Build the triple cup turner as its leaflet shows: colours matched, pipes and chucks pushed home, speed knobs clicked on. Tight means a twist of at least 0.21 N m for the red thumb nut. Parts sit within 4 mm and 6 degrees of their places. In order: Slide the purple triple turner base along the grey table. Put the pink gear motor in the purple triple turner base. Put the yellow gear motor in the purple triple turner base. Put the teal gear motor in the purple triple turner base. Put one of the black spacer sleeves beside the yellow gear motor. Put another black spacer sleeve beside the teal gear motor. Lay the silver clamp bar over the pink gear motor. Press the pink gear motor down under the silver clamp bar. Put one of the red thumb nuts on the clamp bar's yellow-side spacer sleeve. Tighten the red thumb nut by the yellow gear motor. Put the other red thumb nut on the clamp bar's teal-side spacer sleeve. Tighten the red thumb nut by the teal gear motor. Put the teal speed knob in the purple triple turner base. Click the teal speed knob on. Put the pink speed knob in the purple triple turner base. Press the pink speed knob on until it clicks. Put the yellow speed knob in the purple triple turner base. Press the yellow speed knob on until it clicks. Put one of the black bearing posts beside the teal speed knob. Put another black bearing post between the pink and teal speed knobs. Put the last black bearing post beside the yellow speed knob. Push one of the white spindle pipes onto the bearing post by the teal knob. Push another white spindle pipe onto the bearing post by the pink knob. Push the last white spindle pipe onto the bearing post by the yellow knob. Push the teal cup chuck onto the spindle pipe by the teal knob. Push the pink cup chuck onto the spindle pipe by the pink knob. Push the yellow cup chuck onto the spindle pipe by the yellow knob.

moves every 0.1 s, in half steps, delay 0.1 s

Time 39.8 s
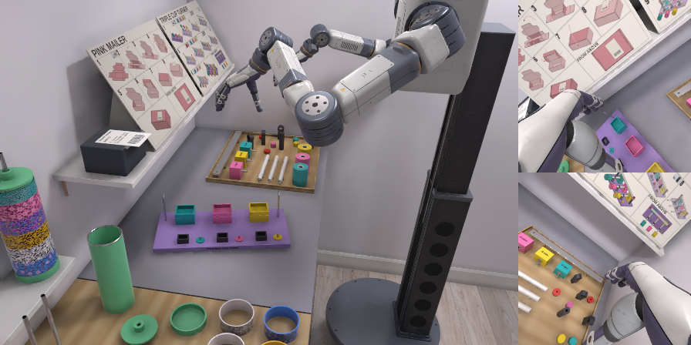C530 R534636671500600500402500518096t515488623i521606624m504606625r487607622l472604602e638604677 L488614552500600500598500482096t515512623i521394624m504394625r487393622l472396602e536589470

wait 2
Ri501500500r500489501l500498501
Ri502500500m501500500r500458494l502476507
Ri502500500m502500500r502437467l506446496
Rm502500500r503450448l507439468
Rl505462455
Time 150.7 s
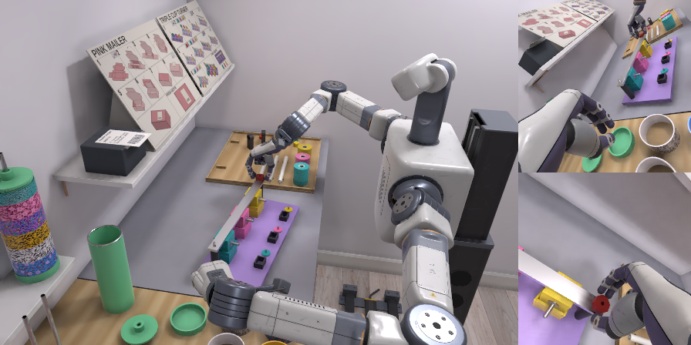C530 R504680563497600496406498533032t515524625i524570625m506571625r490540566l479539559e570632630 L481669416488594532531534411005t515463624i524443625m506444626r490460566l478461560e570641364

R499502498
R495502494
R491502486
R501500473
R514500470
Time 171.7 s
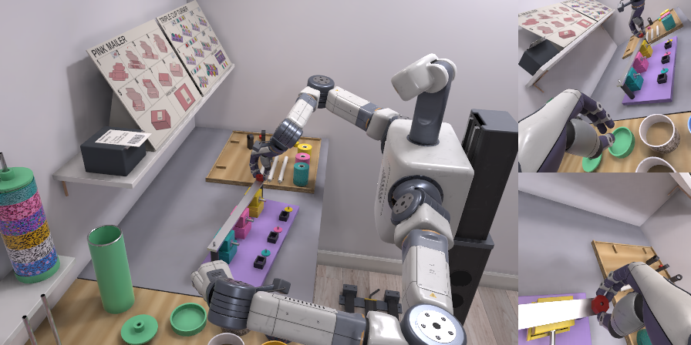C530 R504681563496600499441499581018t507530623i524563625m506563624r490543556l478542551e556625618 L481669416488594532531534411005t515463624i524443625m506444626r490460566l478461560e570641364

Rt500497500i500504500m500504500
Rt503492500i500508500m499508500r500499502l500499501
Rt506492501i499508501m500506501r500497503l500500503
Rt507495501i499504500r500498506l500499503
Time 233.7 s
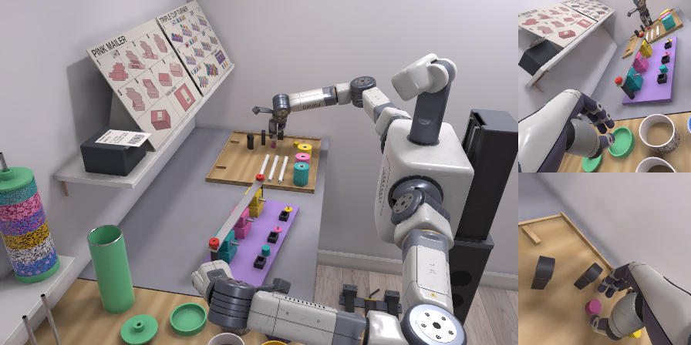C530 R519702677500600500492500600037t515521625i524573626m506572625r490540566l479539559e601633641 L481669416488594532531534411005t515463624i524443625m506444626r490460566l478461560e570641364

R500530500
R502516499
hold
R500500500
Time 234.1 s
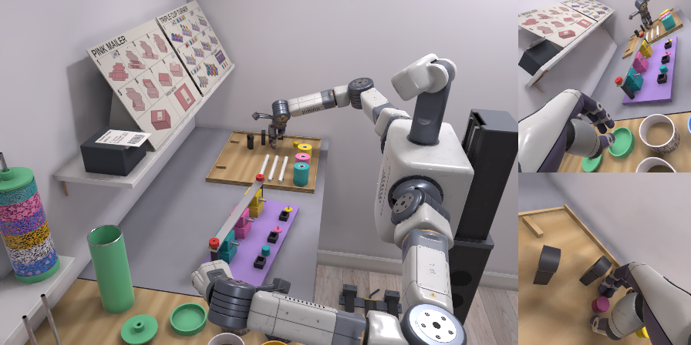C530 R519706677500600500492500600037t515521625i524573626m506572625r490540566l479539559e601634641 L481669416488594532531534411005t515463624i524443625m506444626r490460566l478461560e570641364

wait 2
Rt500506500i500494500m500496501
hold
Rt500506500i500494500m500495500
Rt500505500i500494500m500494500
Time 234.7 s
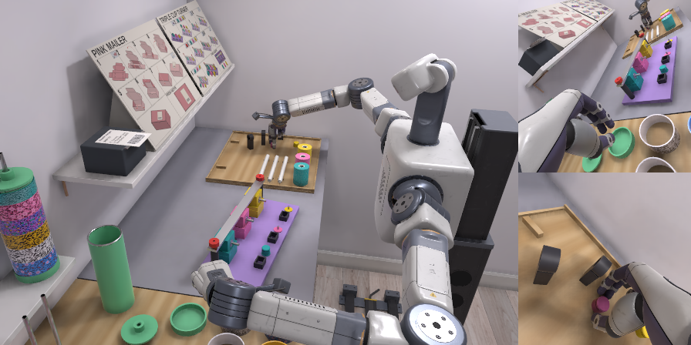C530 R519706677500600500492500600026t515526625i524567626m506568626r490540566l479539559e601634641 L481669416488594532531534411005t515463624i524443625m506444626r490460566l478461560e570641364

Rt500505500i500494500m500494500
Rt500505500i500494500m500494500
Rt500500499i500499500m500494500
Rt500506498i499497499m500497499
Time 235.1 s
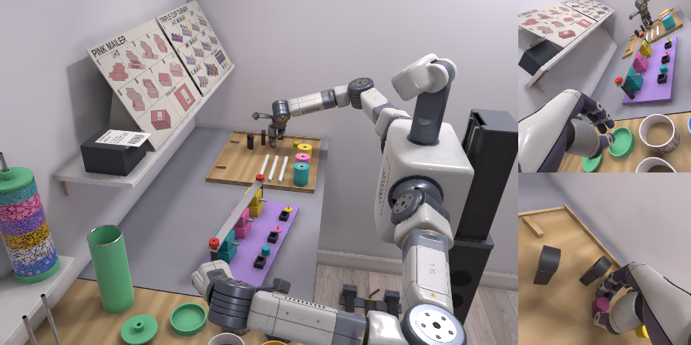C530 R519706677500600500492500600019t515528625i524563626m506563626r490540566l479539559e601634641 L481669416488594532531534411005t515463624i524443625m506444626r490460566l478461560e570641364

Rt501515496i499494498m500495497r500500498l500500498
Rt501518495i499493497r500500497l501500497
R500490500t501516496i499493498m500494497r500500497
R500472500i498492498m499493497r500500497l501501497
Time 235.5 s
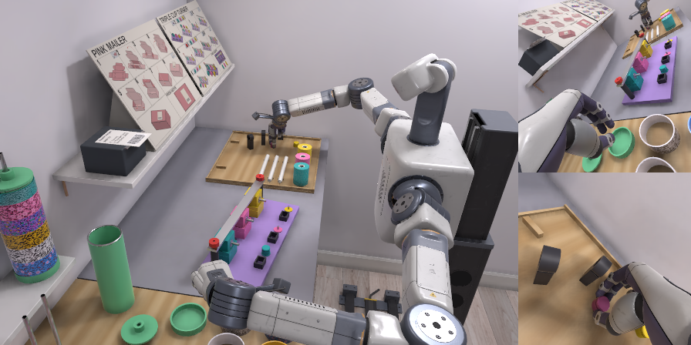C530 R519705677500600500492500600017t515531624i524562625m507563626r490540563l479539557e601634641 L481669416488594532531534411005t515463624i524443625m506444626r490460566l478461560e570641364

R500444500t502515496m499492497r500500497
R499420498501498502500r500500497l500500498
R497422471500494500500i499491497r500500497l500500498e521482501
R495448421500488500500e514488501
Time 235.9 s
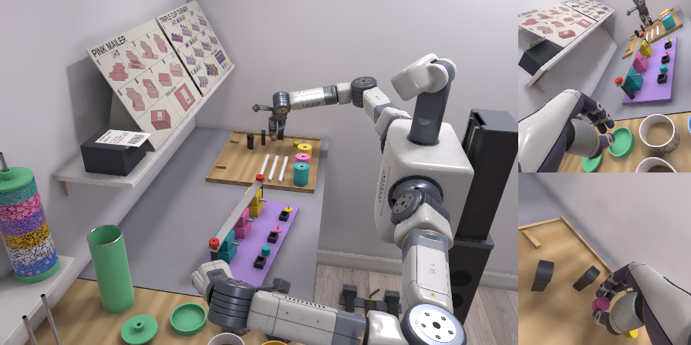C530 R519693675500600500490500600017t515531624i524562626m506562625r490540560l479540554e604632641 L481669416488594532531534411005t515463624i524443625m506444626r490460566l478461560e570641364

R491478378500486500500t502516495r500501498l500501498e507488499
R487498355500484500500t502517495i498491497r500501498
R488504350500484500500t502519494i498490497m500491497
R488508350499484498500t502521493i498489496m500491496r499501499l500501499
